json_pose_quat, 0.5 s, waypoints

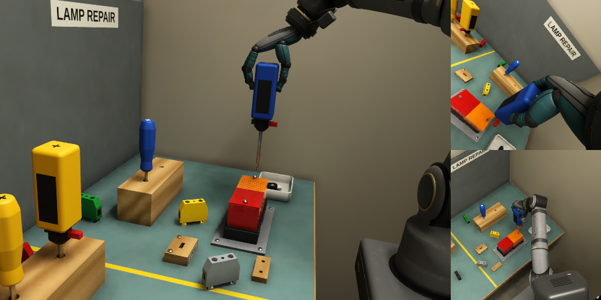R 413 -85 280, -2 1 -100, 100 2 -2, 37, tips 15 13 104, 19 63 106, 4 63 106. Base. Camera 326 652 385, 19 -93 -32, -97 -23 9
{"arm": {"position": [0.413, -0.085, 0.280], "rotation": [0.012, -0.701, -0.713, 0.001], "gripper": 0.037, "thumb": [0.015, 0.013, 0.104], "index": [0.019, 0.063, 0.106], "middle": [0.004, 0.063, 0.106]}, "base": [0.000, 0.000, 0.000]}

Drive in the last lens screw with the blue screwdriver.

{"arm": {"position": [0.413, -0.087, 0.276], "rotation": [0.011, -0.702, -0.712, 0.002], "gripper": 0.022, "thumb": [0.013, 0.027, 0.102], "index": [0.019, 0.056, 0.105], "middle": [0.005, 0.057, 0.104]}}
